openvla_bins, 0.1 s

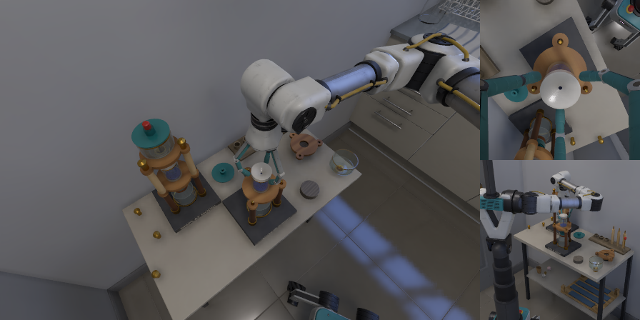R 62 33 655, 5 56 82, -40 77 -50, 64, tips 0 -38 199, 34 19 199, -33 19 199. Base. Camera 835, -4 -56 -83

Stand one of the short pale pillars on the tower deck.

128 121 121 128 127 129 109 128 128 128 128 128 128 128 128 128 128 128 128
